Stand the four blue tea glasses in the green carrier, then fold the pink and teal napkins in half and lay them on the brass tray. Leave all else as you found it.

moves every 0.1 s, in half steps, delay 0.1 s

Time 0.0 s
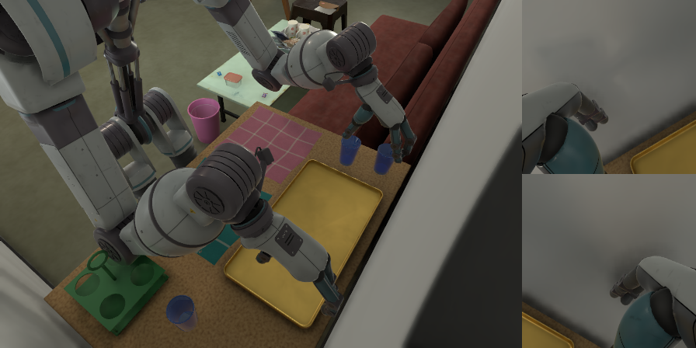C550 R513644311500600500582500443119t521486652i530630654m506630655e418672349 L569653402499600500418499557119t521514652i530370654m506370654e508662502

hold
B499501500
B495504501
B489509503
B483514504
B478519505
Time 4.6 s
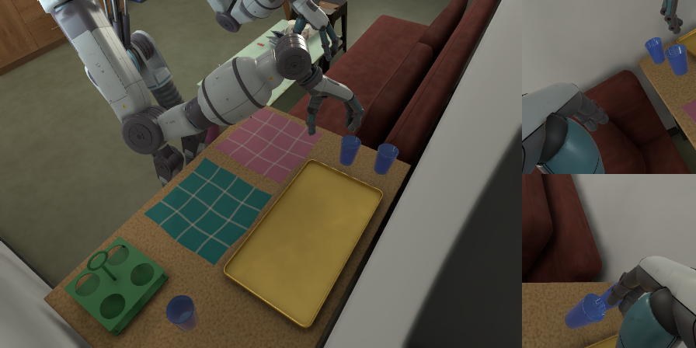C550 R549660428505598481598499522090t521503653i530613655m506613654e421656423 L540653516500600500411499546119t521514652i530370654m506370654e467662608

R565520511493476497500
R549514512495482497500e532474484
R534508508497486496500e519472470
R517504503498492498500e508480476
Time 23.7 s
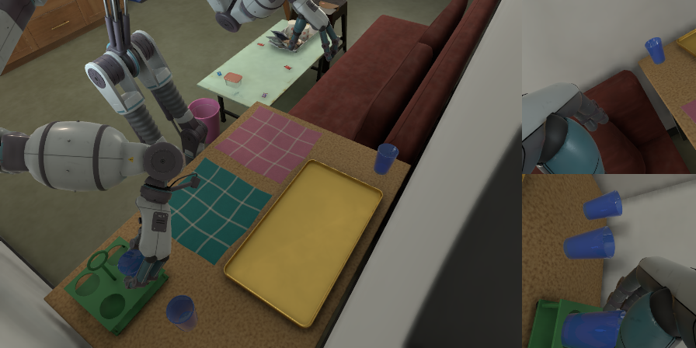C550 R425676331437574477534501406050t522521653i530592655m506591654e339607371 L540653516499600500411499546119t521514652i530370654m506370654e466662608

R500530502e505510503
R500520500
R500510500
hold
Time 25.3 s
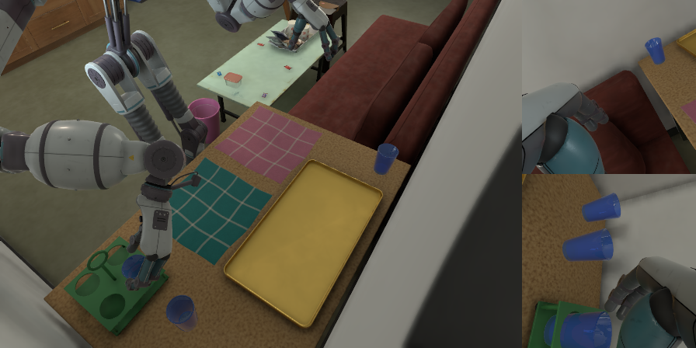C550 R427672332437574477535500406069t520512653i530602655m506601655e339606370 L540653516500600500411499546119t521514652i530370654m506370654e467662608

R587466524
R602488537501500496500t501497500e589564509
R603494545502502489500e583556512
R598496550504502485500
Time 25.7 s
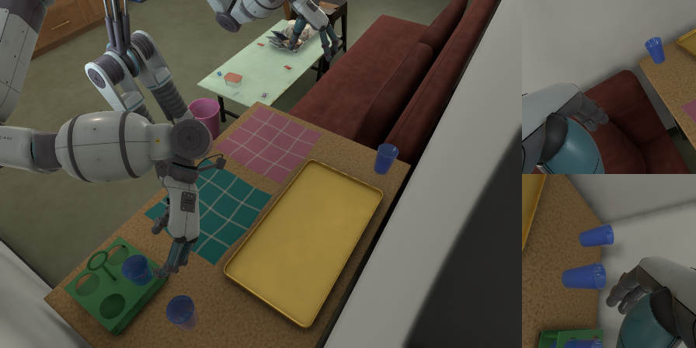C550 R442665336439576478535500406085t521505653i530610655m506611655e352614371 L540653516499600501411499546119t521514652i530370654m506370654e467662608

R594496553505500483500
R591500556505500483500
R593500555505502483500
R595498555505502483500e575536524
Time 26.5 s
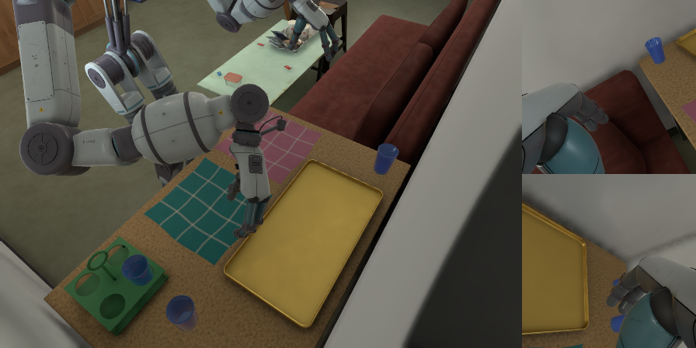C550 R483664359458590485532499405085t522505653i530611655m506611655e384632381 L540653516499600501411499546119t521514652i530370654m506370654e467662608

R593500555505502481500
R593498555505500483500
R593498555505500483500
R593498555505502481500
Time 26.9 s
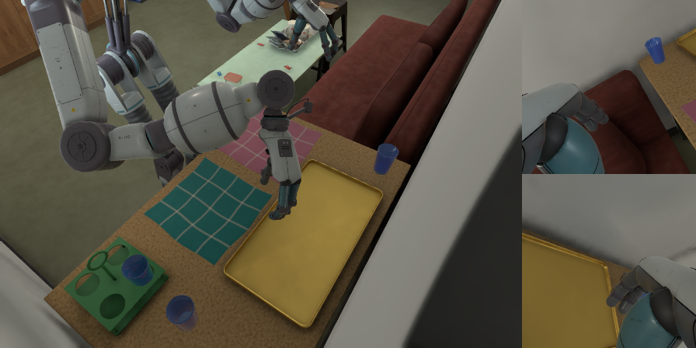C550 R506664373471595490531500405085t522505653i530611655m506611655e400637388 L540653516499600501411499546119t521514652i530370654m506370654e467662608

R591500556505502481500e566512540
R592498553505500481500e563506538
R592500553505500481500e562506542
R593500555505500481500e563506546
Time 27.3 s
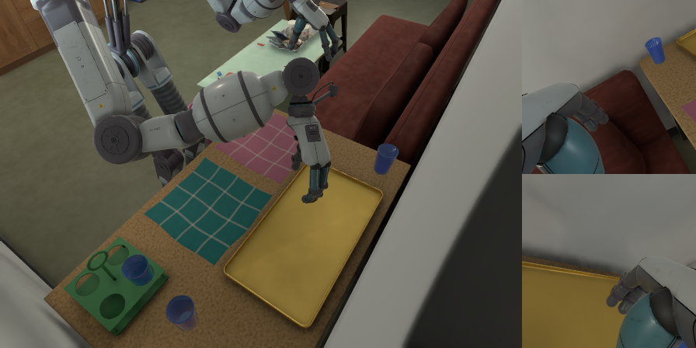C550 R527664384484599494530500405085t522505653i530611655m506611655e415640397 L540653516500600500411499546119t521514652i530370654m506370654e467662608

R591502556505502483500e561504546
R591500556505502481500e561502546
R591500556505500481500e557500547
R591500556505500481500e557498547
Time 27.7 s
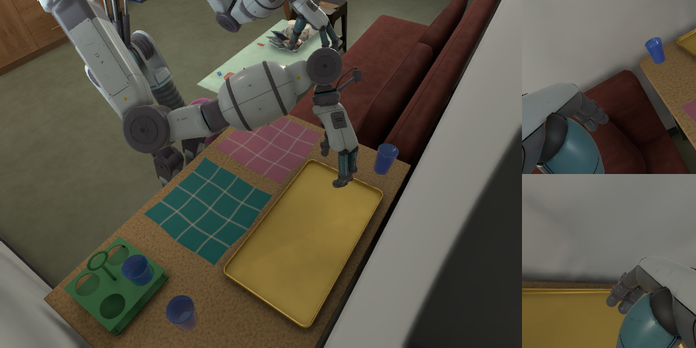C550 R547664396496600499529500404085t522505653i530611655m506611655e429640407 L540653516499600500411499546119t521514652i530370654m506370654e467662608

R593498555505502481500e557492549
R591502556505502481500e555492549
R592500553505502481500e553490550
R590502554505500481500e551488550
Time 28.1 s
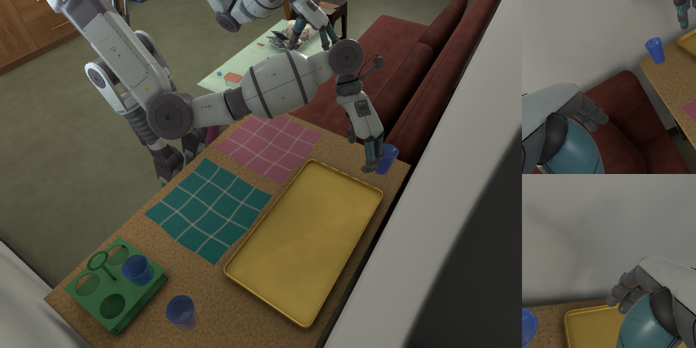C550 R567664408509600503528500404085t522505653i530611655m506611655e442638417 L540653516500600500411499546119t521514652i530370654m506370654e467662608

R588500552505500481500e549484548
R577500546503502483500e542484544
R563504538504502485500e535488537
R547502528502500487500
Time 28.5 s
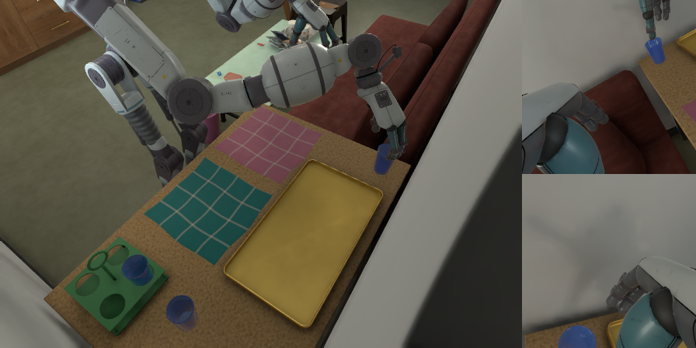C550 R585664418520598506527500404085t522505653i530611655m506611655e453635428 L540653516499600500411499546119t521514652i530370654m506370654e467662608

R534500519503500491500
R516500509
hold
hold
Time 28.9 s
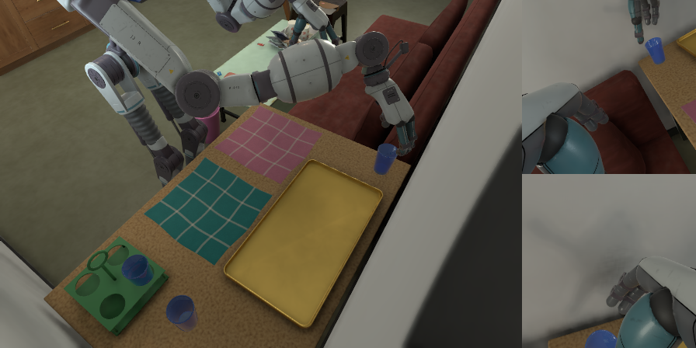C550 R592664422524597508527501404085t522505653i530611655m506611655e458633432 L540653516499600500411499546119t521514652i530370654m506370654e467662608

hold
R500516498500500498500t500503500m500498500
R497534496t500502500i500501500m500499500
R495554495t500506501i500499500m500499500
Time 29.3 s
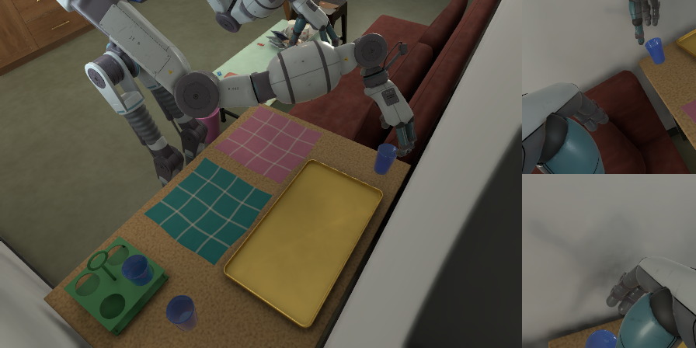C550 R592666422525597507527500404084t522506653i530611655m506610655e457633432 L540653516499600500411499546119t521514652i530370654m506370654e467662608

R497562494498500498500t500501500i500501500m500499500
R498562498i500497500m500498500
R500554500t500503500i500499500
R500540500t500509500i500496500m500497500e496502503
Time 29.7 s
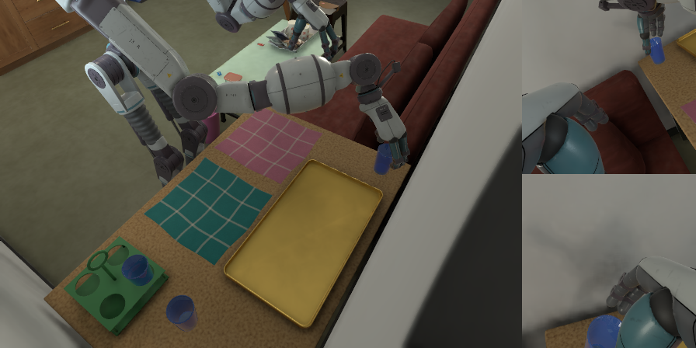C550 R591678421525596506527499404081t522508653i530610655m506609655e455637434 L540653516499600500411499546119t521514652i530370654m506370654e467662608

R498530500t500499500i500500499m499500500e498502500
R500514500i500499500m500501500e500502500
Rm500501500
hold
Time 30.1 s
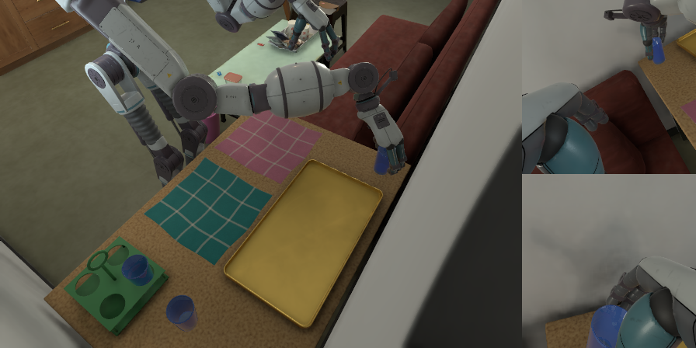C550 R591684421525597506527499404079t522509653i530608655m506608655e454637435 L540653516499600500411499546119t521514652i530370654m506370654e467662608

Rt500499500
Rt500502500m500498500
Rt500505500i500497500m500495500
hold
Rt500505500i500497500m500495500
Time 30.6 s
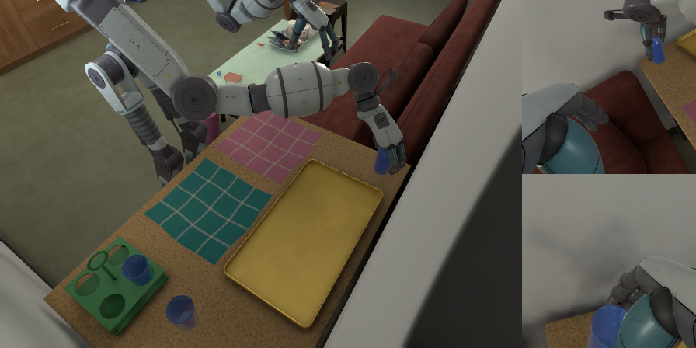C550 R591684421526596506527499404077t522509653i530608655m506607655e454638435 L540653516499600500411499546119t521514652i530370654m506370654e467662608

Rt500504500i500496500m500495500
Rt500504500m500495500
Rt500504500i500496500m500495500
Rt500504500i500496500m500495500
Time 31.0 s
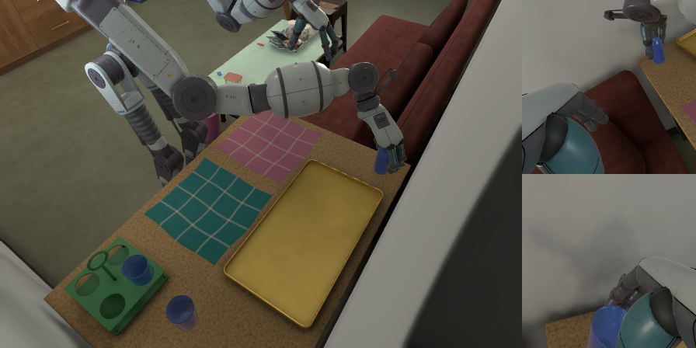C550 R591684421526596506527499404066t522515653i530603655m506600655e454638435 L540653516499600500411499546119t521514652i530370654m506370654e467662608

Rt499504500i500496500m500495500
Rt499504500i500495500m500495500
Rt500504500i500495500m500495500
Rt500504500i500494500m500495500
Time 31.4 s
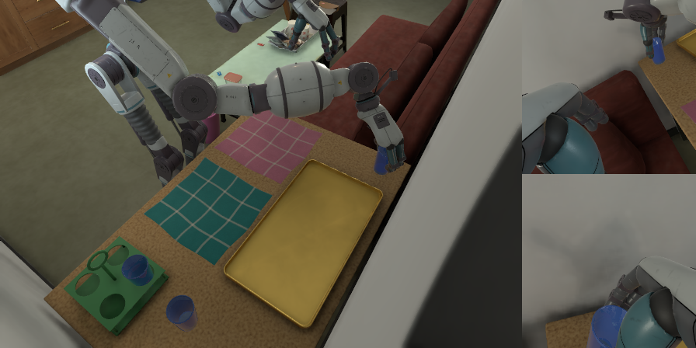C550 R591684421526596506527499404057t521519653i530598655m506594655e454638435 L540653516499600500411499546119t521514652i530370654m506370654e467662608

Rt500499500i500494500m500495500
Ri500494500m500499500
Ri500494500
Ri500493500
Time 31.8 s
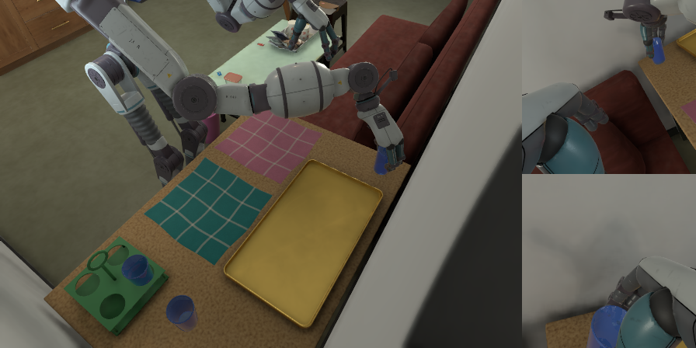C550 R591684421526596506527499404051t521519653i530591655m506590655e454638435 L540653516499600500411499546119t521514652i530370654m506370654e467662608

Rt500504499i500498499m500498499
Rt501510499i500496499m500496499
Rt501514498i500494498m500495499
Rt501513499
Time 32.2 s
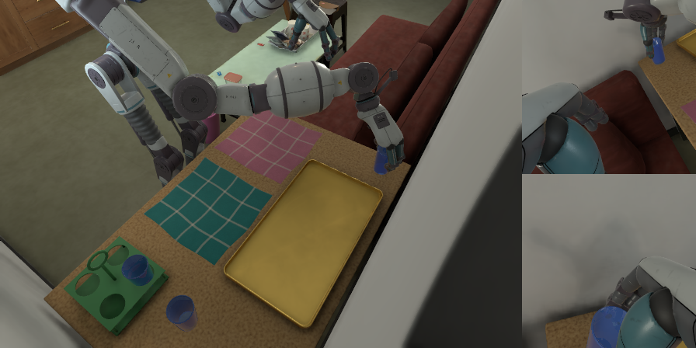C550 R591684421526596506527499404050t521519653i530589655m506590654e454638435 L540653516499600500411499546119t521514652i530370654m506370654e467662608

Rt501513499i500491498m500495499
hold
hold
R500478500
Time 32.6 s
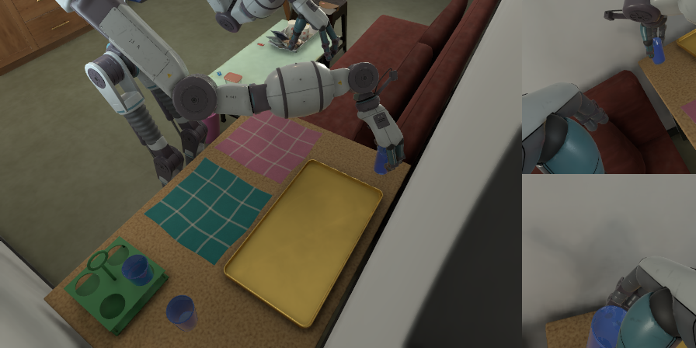C550 R591684421526596506527499404048t521521653i530588655m506589654e454638435 L540653516499600500411499546119t521514652i530370654m506370654e467662608

R498454498
R483430493500502500500
R461426484500504502500
R433446475500510502500e459518462
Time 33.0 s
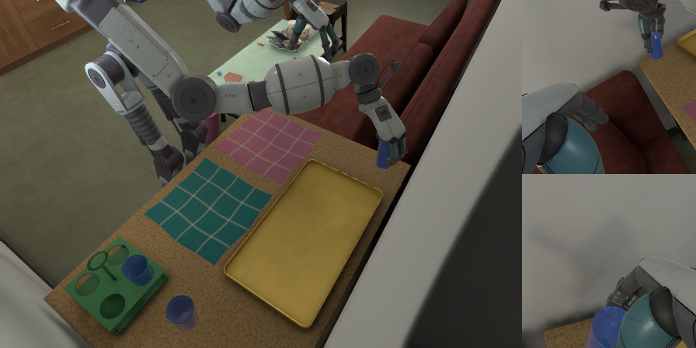C550 R590675421526596506526499403048t521521653i530588654m506589655e454637433 L540653516499600500411499546119t521514652i530370654m506370654e467662608

R411474466500516500500
R400494460500520500500
R398500461502520502500
R398500463500520502500
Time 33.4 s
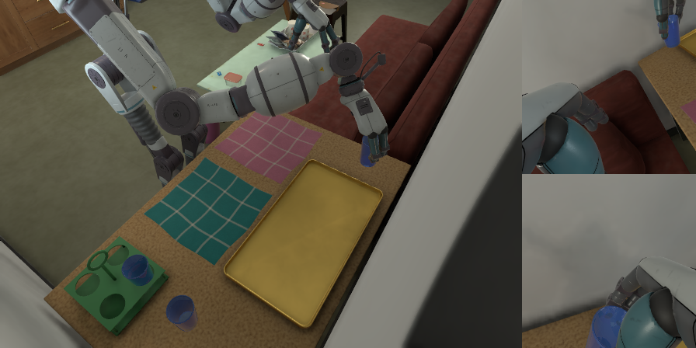C550 R573668414527596503516499401048t521521653i530588654m506589655e442644426 L540653516499600500411499546119t521514652i530370654m506370654e466662608

R396502463500520502500e430530469
R396502461501518504500
R396502459501518504500
R398502461500520502500
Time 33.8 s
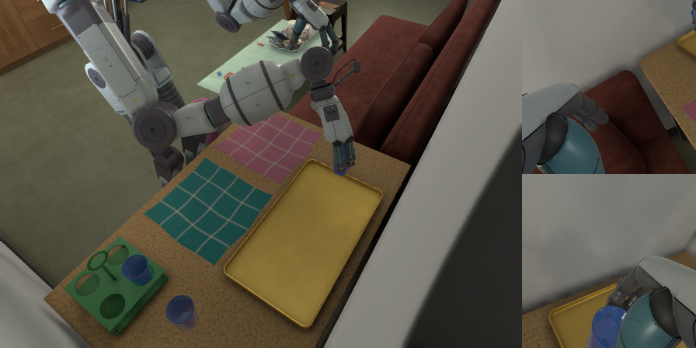C550 R551667406527596500502500400048t521521653i530588654m506589655e426651420 L540653516499600500411499546119t521514652i530370654m506370654e467662608

R398504463500520502500e428520480
R396502463500520502500e427516478
R396502461501520504500e428514480
R396502461501520504500e428514484
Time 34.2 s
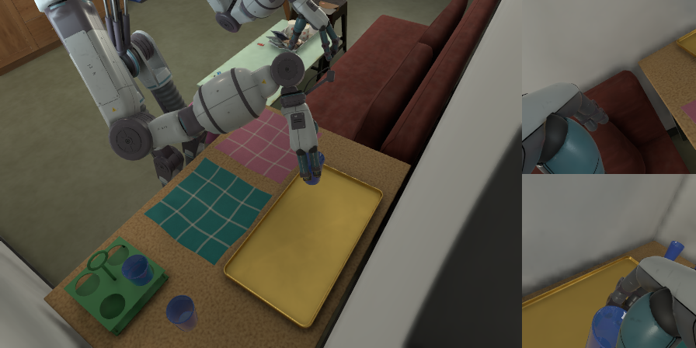C550 R529667398527596497488500401048t521521653i530588654m506589655e410656416 L540653516499600500411499546119t521514652i530370654m506370654e467662608

R398502461500520502500e427512486
R398502461500520502500e425510486
R396502459500520502500e425508488
R398500461500520502500e430520516
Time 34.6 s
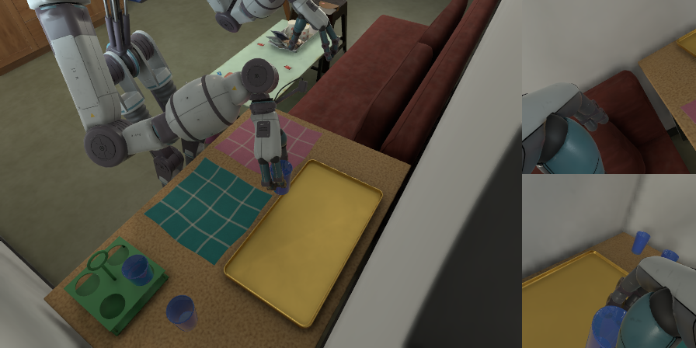C550 R507668390526596493474500403048t521521653i530588654m506589654e394659413 L540653516499600500411499546119t521514652i530370654m506370654e467662608

R398500463500520502500e441540559
R398502463498520502500e447546580
R396504463498520502500e448538576
R396502461498522502500e450528561
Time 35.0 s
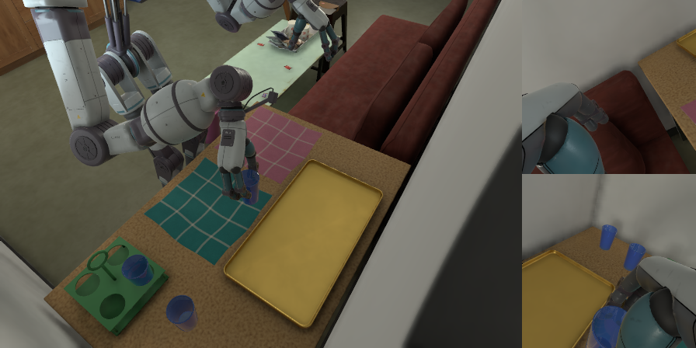C550 R488667383525596491463501407048t521521653i530588654m506589654e380666422 L540653516499600500411499546119t521514652i530370654m506370654e467662608

R396502461498522502500e450520549
R396502461498520502500e450514541
R398500461498520502500e449510535
R398502461498520502500e453508532
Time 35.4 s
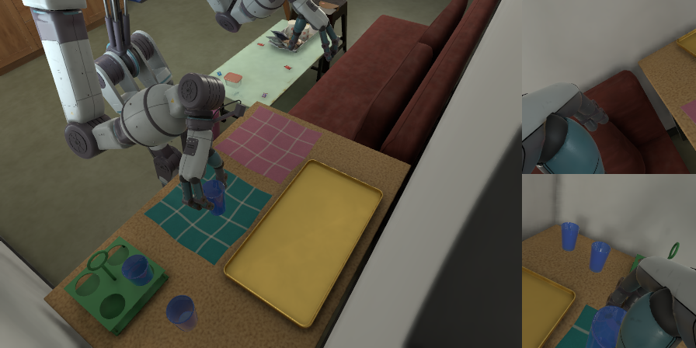C550 R464667374523596487448501415048t521521653i530588654m506589654e369670434 L540653516499600500411499546119t521514652i530370654m506370654e467662608

R398502463500520502500e471514556
R396502463500520502500e491520579
R396500461498520502500e486512559
R398502461498522502500e466502528
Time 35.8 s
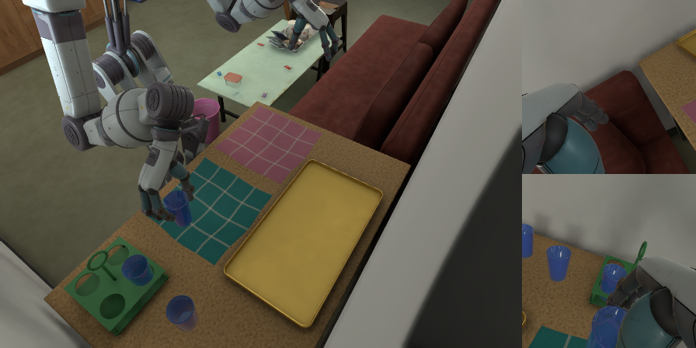C550 R442667366521596485437502423048t521521653i530588654m506589654e363673446 L540653516500600500411499546119t521514652i530370654m506370654e467662608

R398502459498522502500e457496507
R402502452498520502500
R412502446498518502500e484500503
R427498443500516502500e511502504
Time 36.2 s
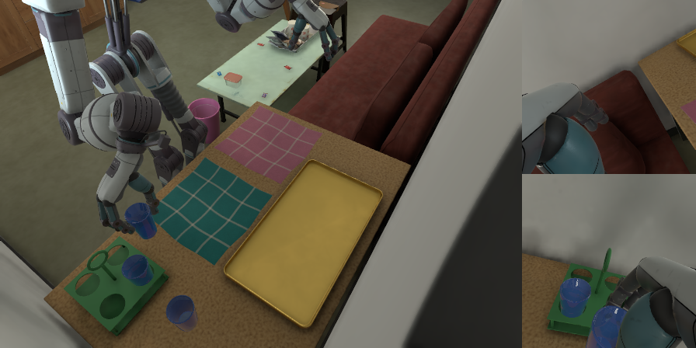C550 R420668357518597481426501433048t521521653i530588654m506589654e355673450 L540653516499600500411499546119t521514652i530370654m506370654e466662608

R445500449500514502500e520502501
R462500458498512502500
R475502470498508502500
R487498484
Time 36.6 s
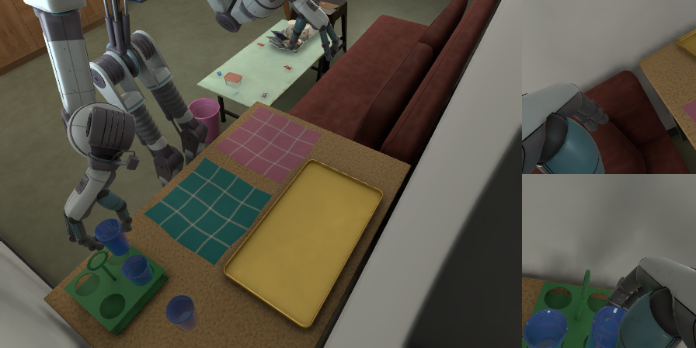C550 R408668347516597480420501440048t521521653i530588654m506589654e357673449 L540653516499600500411499546119t521514652i530370654m506370654e467662608

R497498494
hold
hold
R499516504
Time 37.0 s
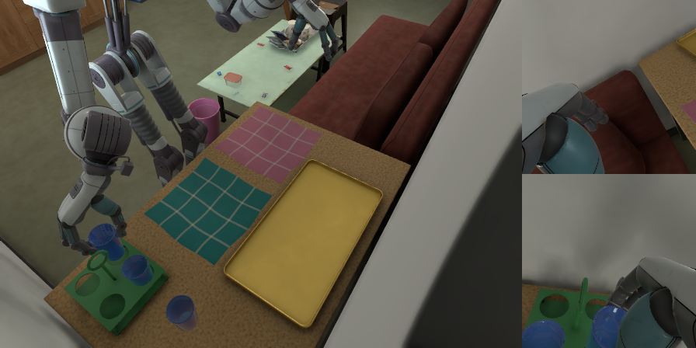C550 R406668344515597479419500442048t521521653i530588654m506589654e357673448 L540653516499600500411499546119t521514652i530370654m506370654e467662608

R495532505
R495542505
R498540502e490502522
R500540502e491502518
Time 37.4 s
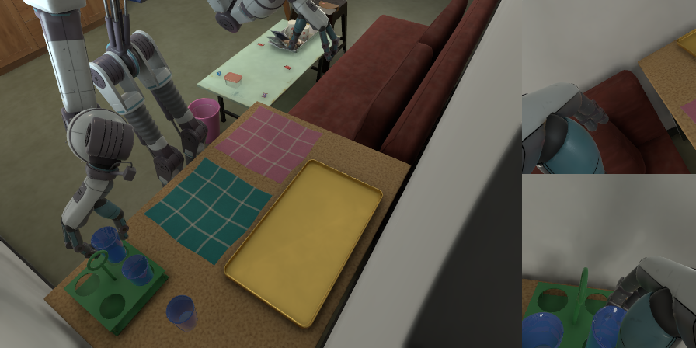C550 R405673345515597479419500442048t521521653i530588654m506589654e356674452 L540653516499600500411499546119t521514652i530370654m506370654e467662608

R500536500e492502515
R500528500e496502513
R502518500e498500511
R500510502i499493499m501495498e499500506
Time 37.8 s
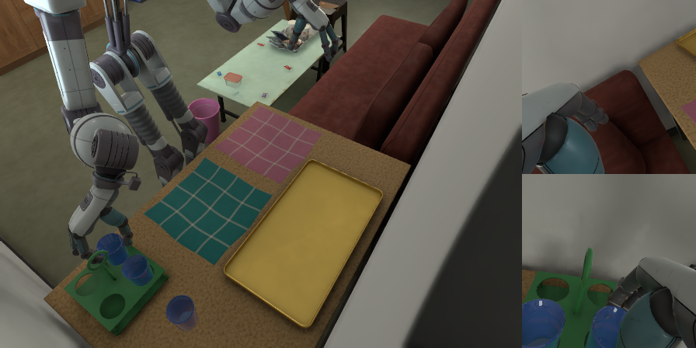C550 R405681345515597479419500442048t521521653i530588654m506589654e355674455 L540653516499600500411499546119t521514652i530370654m506370654e467662608

Re498500502
R500504500
hold
Rt500510499i500494499m500496499
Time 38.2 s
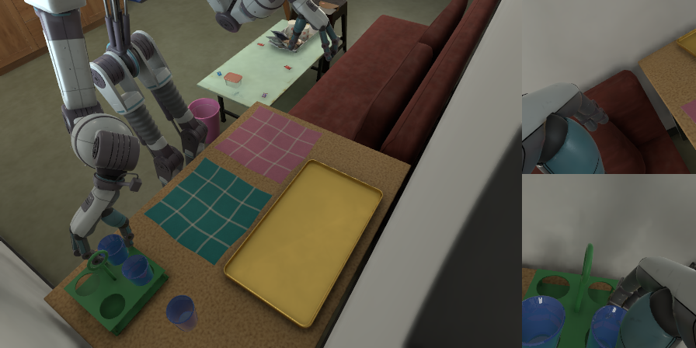C550 R405682345515597479419500442048t522521653i530589655m506589654e354674456 L540653516499600500411499546119t521514652i530370654m506370654e467662608

R500506500t500503500i500498500m500499500
Rt500499500i500501500m500501500
hold
R502502500t500499500i500501500m500501500
R502496500t500499500i500501500m500501500
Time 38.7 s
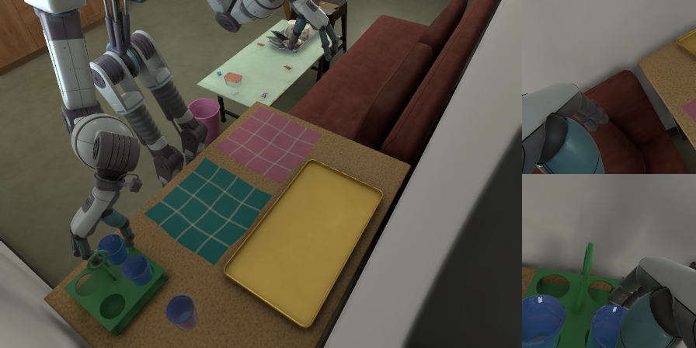C550 R405682345515597479419500442050t522519653i530590655m506590654e354674456 L540653516499600500411499546119t521514652i530370654m506370654e467662608

R500490500t500497500i500503500m500503500
R500476500t500494500i500509500m500508500
R500460500t500492500i500512500m500511500
R500434498t500491500i500513500m500513500e510494464
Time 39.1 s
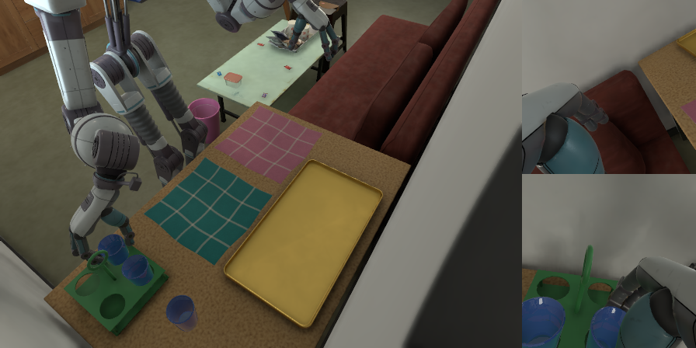C550 R405680345515597479419500442057t522516653i530593655m506594654e355674456 L540653516499600500411499546119t521514652i530370654m506370654e467662608

R502412498t500490500i500512500m500512500e514492449
R505398495t500492500i500509500m500510500e546494448
R512398488t500496500e581498452
R530408477502500502500e627496458
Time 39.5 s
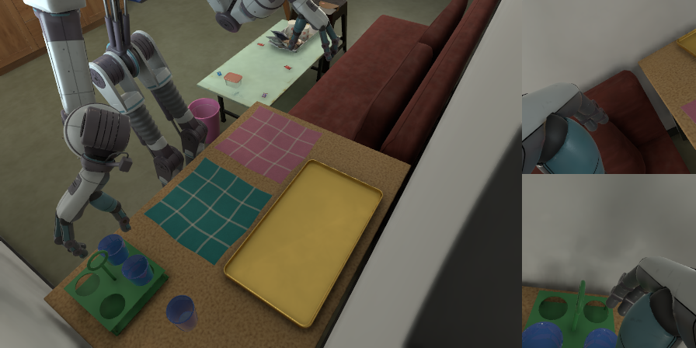C550 R406663344515597479419500442083t522505654i530609655m506609654e359673447 L540653516500600500411499546119t521514652i530370654m506370654e467662608

R547424466505498505500e654490462
R565446452507494507500e644478453
R577470440510492509500e610468443
R582494435510492510500e579466440
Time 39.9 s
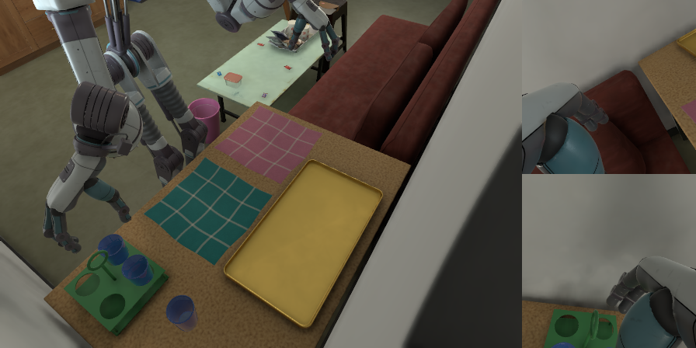C550 R415647338514597482420500440087t522504653i530611655m506611654e388671438 L540653516499600500411499546119t521514652i530370654m506370654e467662608

R584508433508492509500e560466445
R584526435508492509500e549470453
R581532438507492507500e557468468
R577544442507492507500e573470488
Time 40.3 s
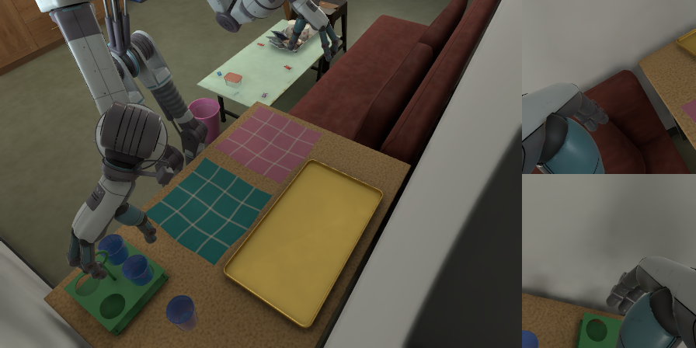C550 R432648324507599491423499436087t522504654i530611655m506611654e402663425 L540653516500600500411499546119t521514652i530370654m506370654e467662608

R576550444507490507500e565472489
R565554454507492507500e540476483
R550548461505494505500
R537536469502494502500
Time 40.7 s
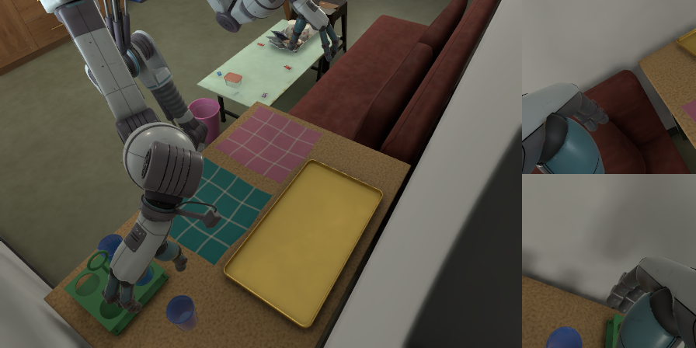C550 R447658313502600498427500431087t522504654i530611655m506611654e415657420 L540653516499600500411499546119t521514652i530370654m506370654e467662608

R527528479502496500500
R516516489500498500500
hold
hold
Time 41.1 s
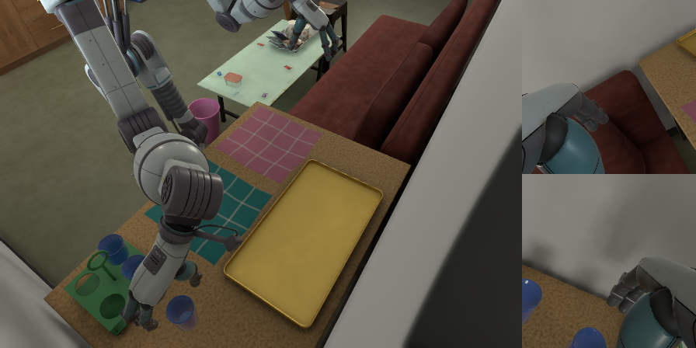C550 R453664308500600501429500429087t522504654i530611655m506611654e418654418 L540653516499600500411499546119t521514652i530370654m506370654e467662608

hold
hold
hold
R500502500
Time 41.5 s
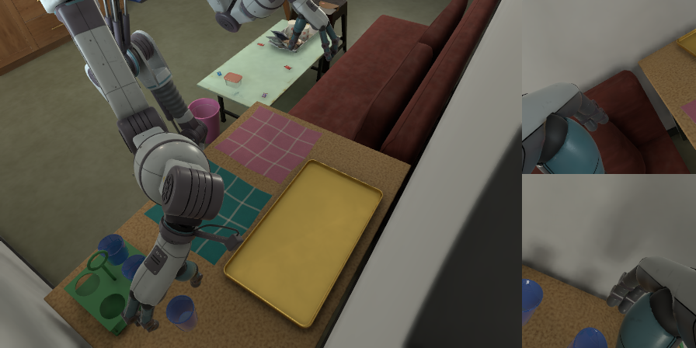C550 R453664308500600500429500429087t522504654i530611655m506611654e418654418 L540653516499600500411499546119t521514652i530370654m506370654e467662608

hold
hold
hold
R500516502t500502500i500499500m500497500
R500534502t500501500i500501500m500499500
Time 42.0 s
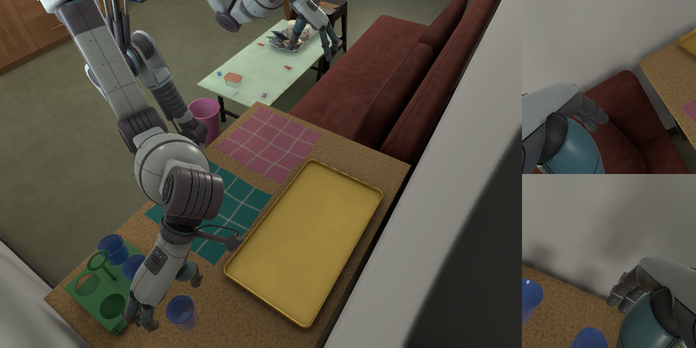C550 R453664308500600500429500429087t522504654i530611655m506611654e418654418 L540653516499600500411499546119t521514652i530370654m506370654e467662608

R501554504t500505500i500498500m500498500
R502562502t500502500m500499500
R500562502i500499500
R500552500t500506500i500497500m500496500
